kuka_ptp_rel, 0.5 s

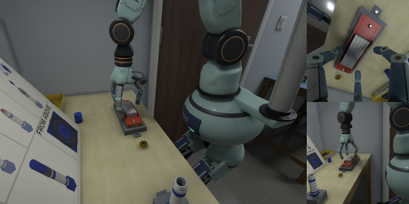R joints 7 13 134 4 23 -18, 312 -42 68, 0 0 -100, 99 13 0, 86, tips 0 -51 146, 44 26 147, -44 25 146. Torso joints 200. Base. Camera 360 469 337, -27 -85 -45, -96 27 7

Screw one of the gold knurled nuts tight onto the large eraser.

PTP_REL {A1 -4.85, A2 -4.22, A3 1.15, A4 -2.57, A5 2.94, A6 -16.72}
GRIP(44.9)
SET_thumb({thumb_x 0.0, thumb_y 22.5, thumb_z -0.3})
SET_index({index_x -19.2, index_y -10.5, index_z 0.1})
SET_middle({middle_x 18.5, middle_y -10.6, middle_z 0.1})
